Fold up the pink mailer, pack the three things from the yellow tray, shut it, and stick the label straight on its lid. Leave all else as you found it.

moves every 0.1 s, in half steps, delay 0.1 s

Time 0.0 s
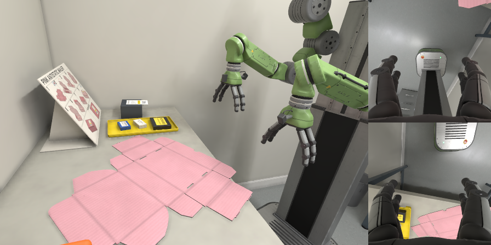C523 R552564464500600500552500415126t518426647i518574647m482574647r482426647e624527477 L587577388500600500448500585126t518574647i518426647m482426647r482574647e663530392

R502498501 L502498501
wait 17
R500500494 L503498497t500499500i500501500m500501500r500499500
R484502459t500506500i500494500m500494500r500506500e476498495 L507494483t500494500i500506500m500506500r500494500
R471506428t500512500i500489500m500489500r500511500e460492488 L510488470t500488500i500512500m500512500r500488500e503498499
R477504441i500489500m500489500r500511500e468492489 L508490475t500488500i500512500m500512500r500488500e503498497
R494500474t500509499i500489499m500489499r500511499 L505496489t500491500i500511500m500511500r500489500
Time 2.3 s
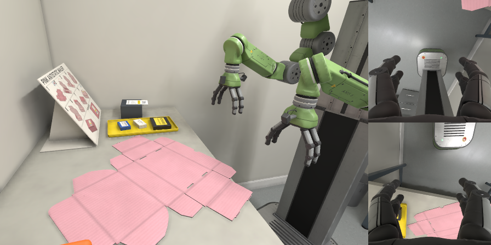C523 R548565453500600501552500415112t518437647i518564647m482564647r482436647e618526476 L589576384500600500448500585111t518563647i518437647m482437647r482563647e663530392

R502498496t500506500i500489500m500489500r500511500 Lt500494500i500511500m500511500r500489500
Rt500506500i500489500m500489500r500511500 Lt500495500i500511500m500511500r500489500
Rt500506500i500488500m500488500r500512500 Lt500495500i500511500m500511500r500489500
Rt500506500i500489499m500489499r500511499 Lt500494500i500511498m500511498r500489498
R502498501t500507500i500489494m500489494r500511494 Lt500493500i500511494m500511494r500489494
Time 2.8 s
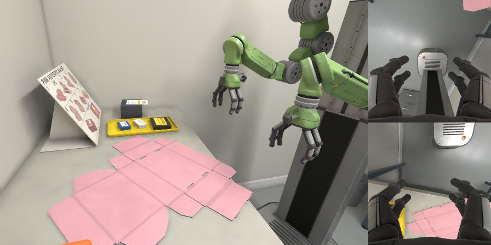C523 R548565453500600500552500415086t518446647i518548647m482548647r482452647e618526476 L589575384500600500448500585086t518554647i518452647m482452647r482548647e663530392

Rt500508500i500488489m500488489r500512489 Lt500492500i500512489m500512489r500488489
R504498502t500509499i500487485m500487485r500513485 Lt500491499i500513486m500513486r500487486
Rt500509495i500490489m500490489r500510489 L504498502t500491495i500510489m500510489r500490489
Rt500509492i500497494m500497494r500503494 Lt500491492i500504494m500504494r500496494
Rt500509488i500498498m500498498r500502498 Lt500491488i500502498m500502498r500498498
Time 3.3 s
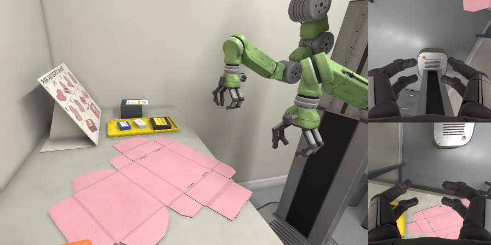C523 R548565453500600500552500415055t518460642i518530631m482530631r482470631e618526476 L589575384500600500448500585055t518540643i518470631m482470631r482530631e664530392

Rt500511489i500498499m500498499r500502499 Lt500489489i500501499m500501499r500499499
Rt500512497i500489496m500489496r500511496 Lt500488497i500511496m500511496r500489496
Rt500498503i500499500m500499500r500501500 Lt500502503i500501500m500501500r500499500
Rt500498499 Lt500502499
Rt500499495 Lt500501495
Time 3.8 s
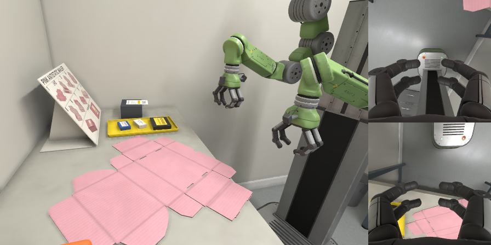C523 R548565453500600500552500415044t518467636i518527630m482527630r482473630e618526476 L589576384500600500448500585043t518533637i518473630m482473630r482527630e663530392

Rt500504496i500498499m500498499r500502499 Lt500496495i500501499m500501499r500499499
R500500506504498502500t500509497i500486494m500486494r500514494 Lt500491498i500513495m500513495r500487495
R495502513507492503500t500501499i500501500m500501500r500499500 Lt500499499i500499500m500499500r500501500
R490506520511488505500t500501499i500503502m500503502r500497502 Lt500499499i500498501m500498501r500502501
R487506527516484509500t500497499i500509503m500509503r500491503 Lt500503499i500492503m500492503r500508503
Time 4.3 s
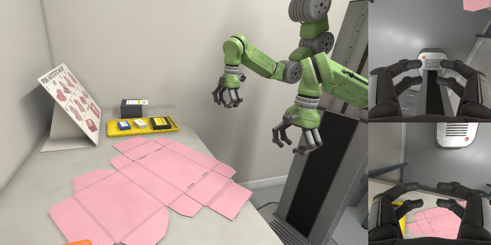C523 R547566456498600505556505417037t518472631i518525629m482525629r482475629e618526476 L589575384500600500448500585037t518528631i518475629m482475629r482525629e664530392

R483506536522478509500t500498500
R478504543528474511500
R472502547532468511500 Lt500501500
R467498554537464511500
R463494558544458509500
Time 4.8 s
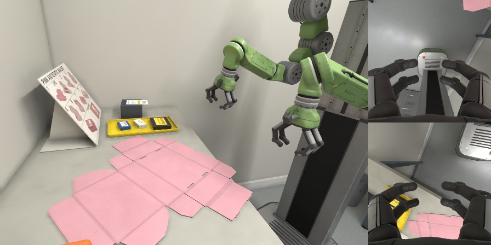C523 R539567468485595527573529438043t518470631i518529630m482529630r482471630e619526476 L589575384500600500448500585042t518530631i518471631m482471631r482529631e664530392

R458488560551454508500
R456480560558448507500
R456472560564442503500
R457468558572438497500
R458464550581434492500
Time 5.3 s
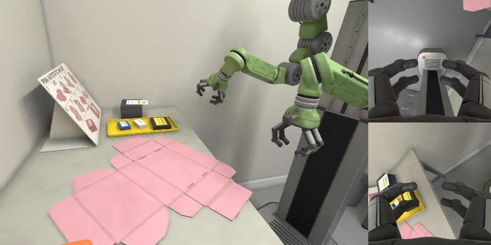C523 R527561484461571559588547501043t518470631i518530630m482530630r482470630e621528477 L589575384500600500448500585043t518530631i518471631m482471631r482529631e664530392

R462460539592430486500
R467458521602428479500
R468456498610426474500
R472460473618426471500e544514525
R478468443625426469500e546514525
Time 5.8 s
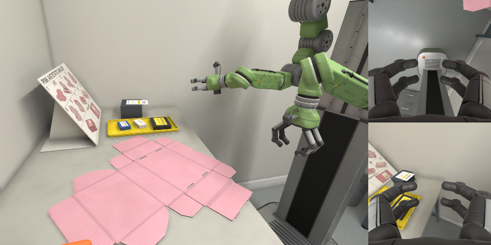C523 R516549487427521565565490576043t518470631i518530630m482530630r482470630e631530481 L589575384500600500448500585043t518530631i518471631m482471631r482529631e663530392

R486482414630426469500e545512527
R493496385631426472500e541506528 Le502490501
R501510362625426480500e530504521
R503514341610426489500e516502513
R501516330590426496500
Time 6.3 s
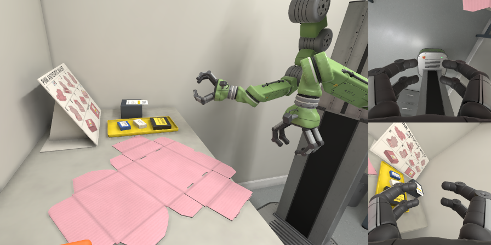C523 R513547455401493511511407536043t518470631i518530630m482530630r482470630e638532487 L589575384500600500448500585043t518530631i518471631m482471631r482529631e664529392

R500510322574426500500
R505514325563428500500
R517522332560430497500
R531532346560432497500
R542542368562436495500
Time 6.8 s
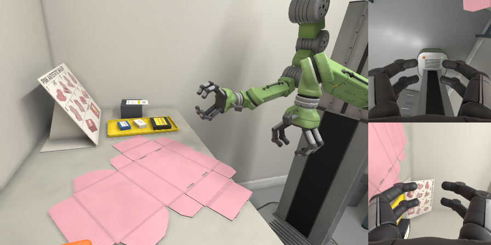C523 R515553410413505450505402481043t518470631i518530630m482530630r482470630e632532483 L589575383500600500448500585043t518530631i518471631m482471631r482529631e664529392

R550554389564438496500
R556564411565442494500e472498480
R553568435565446494500e470502479
R547568459564450492500e467496476
R539558475560454490500e462494471
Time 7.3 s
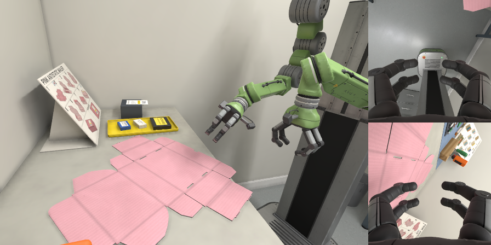C523 R529571388446545429522427436043t518470631i518530630m482530630r482470630e624530478 L589575383500600500448500585043t518530631i518471631m482471631r482529631e664529392

R529548488556458491500
R519534497551462491500
R511522505548464489500
R506510511543466490500
R505504519541466489500e452484465
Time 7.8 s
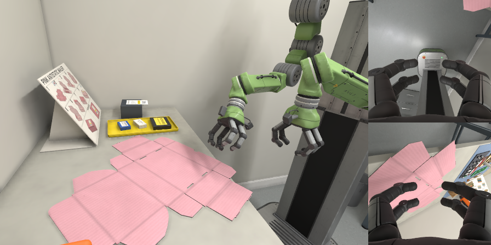C523 R534581388473578443543457421043t518470631i518530630m482530630r482470630e613527469 L589575383500600500448500585043t518530631i518471631m482471631r482529631e664529392

R503496525541468491500e454484466
R499490530540470493500e457480467
R497484533537472494500e458478470
R496480535535474495500e464480472
R494476536532476496500e467480476
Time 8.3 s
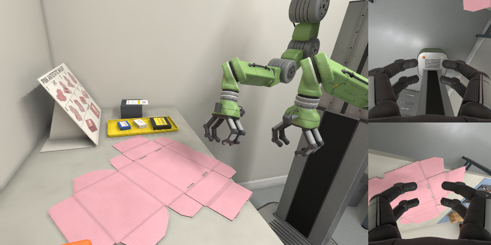C523 R534579396490594468562480424043t518470631i518530630m482530630r482470630e602522462 L589576383500600500448500585043t518530631i518471631m482471631r482529631e664529392

R492476536529478497500e469480476
R492474536528480496500e470480479
R493476534526480495500
R492476529523482497500
R494478526519484497500
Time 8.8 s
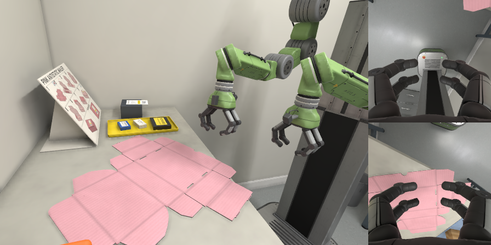C523 R531573405497599489575495434043t518470631i518530630m482530630r482470630e595517457 L589576384500600500448500585043t518530631i518471631m482471631r482529631e664529392

R495480522514486497500
R497484518512488496500
R497486514510492498500
R498490510507494499500
R500494506504496500500
